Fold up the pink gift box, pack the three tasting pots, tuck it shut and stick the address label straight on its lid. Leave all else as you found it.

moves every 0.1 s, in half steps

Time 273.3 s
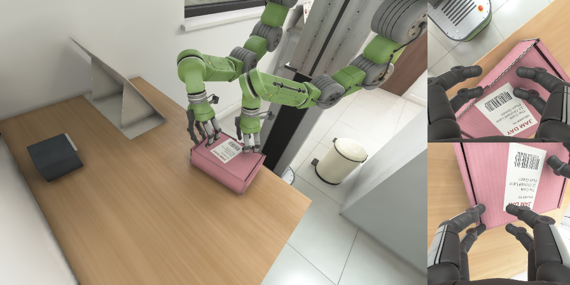C545 R509625375526594478576466444031t519473649i518519647m482519647r482469650e540583447 L548634381515599496515494401046t518531631i518469631m482469631r482531631e611585408

R495498541491440514500t499507498r500510497
R493498542490434515500r500509498 L503500500
R495500544490432515500 L504500499499506501500
R495500544488430514500 L506500497499514501500
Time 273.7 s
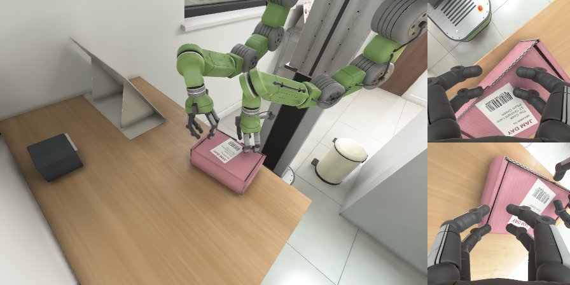C545 R507625384525595483595473487025t518479647i518520647m482520647r482479647e541582451 L548634381514599495513493401046t518531631i518469631m482469631r482531631e612585408

R495498544487430515500 L509498497500522503500
R495498544488432517500 L513498496500530503500
R494498547488432517500 L517496495500540503500
R494498547490430515500 L519496493500544503500
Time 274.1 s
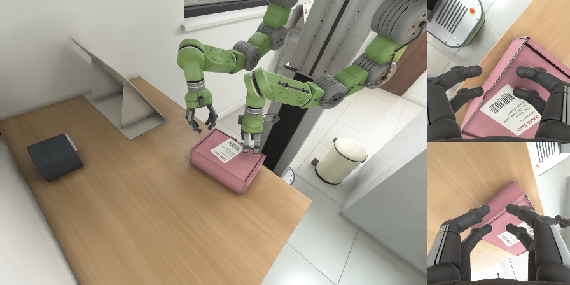C545 R505624393522596486592485537024t518479647i518520647m482520647r482480647e544580457 L550634380511599492491493401046t518531631i518469631m482469631r482531631e615585409

R495500544490430515500 L519496491498546504500
R495504541490432515500 L519496491498546504500
R499530534491444514500 L517496492498542504500
R501558524493458510500 L514500495500536503500
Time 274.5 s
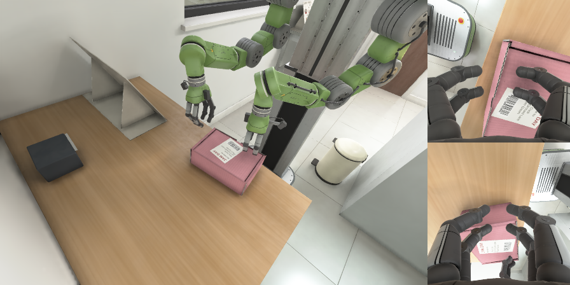C545 R504625401519597488568496573024t518479647i518520647m482520647r482480647e547580462 L553633378506599489463492407046t518531631i518469631m482469631r482531631e622586411

R504582513497478506500 L509508497499522501500
R506588500 L504516499500510500500
R513570490 L501516501500504500500
R519544488 L500510500
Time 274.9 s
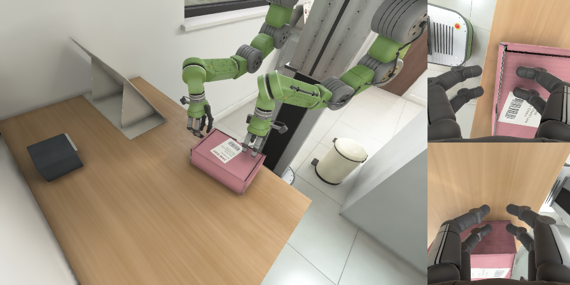C545 R505644402517598489557499582024t518479647i518520647m482520647r482480647e549587463 L554635378503599488450491414046t518531631i518469631m482469631r482531631e624588411

R519520491 L501508501
R513506496 L504506502
R506498497
hold
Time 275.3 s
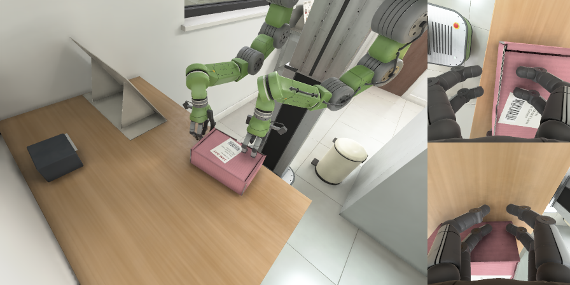C545 R507647401517598488558500582024t518479647i518520647m482520647r482480647e550588464 L554636378503599488450491414046t518531631i518469631m482469631r482531630e624588411

hold
hold
Lr500500502
L503504503
R503498500
